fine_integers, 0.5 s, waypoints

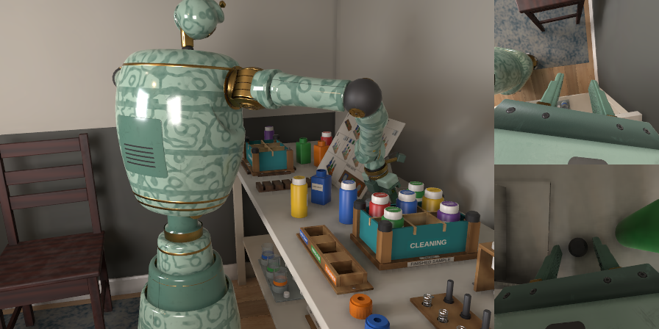R 375 -566 820, 38 -21 -90, -49 -87 0, 54. L 472 409 995, -13 27 -95, 91 42 0, 44. Base. Camera -923 -941 1325, 78 56 -27, 57 -82 -4
37477,-56557,82012,28623,-7557,6521,5436,47236,40890,99500,-15439,-24276,-2350,4441,0,0,0

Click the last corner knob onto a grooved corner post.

37409,-56590,81613,28662,-7610,6514,2098,47223,40912,99502,-15434,-24283,-2376,4441,1,-7,2
